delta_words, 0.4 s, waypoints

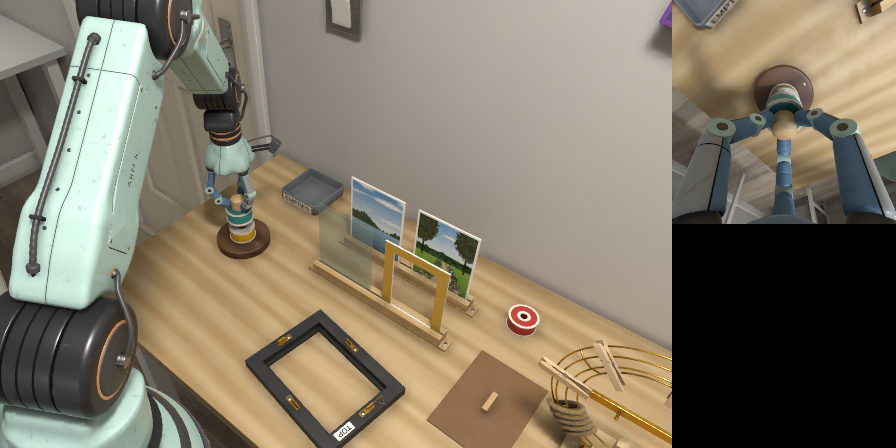R -208 722 867, 1 100 0, -25 0 -97, 27, tips 0 -22 146, 19 11 147, -18 10 147. Base. Camera 841, 0 67 74, 100 1 0

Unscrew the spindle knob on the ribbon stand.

R right 0 cw 25 open 6t500497500i502502500m496502500 B500500500
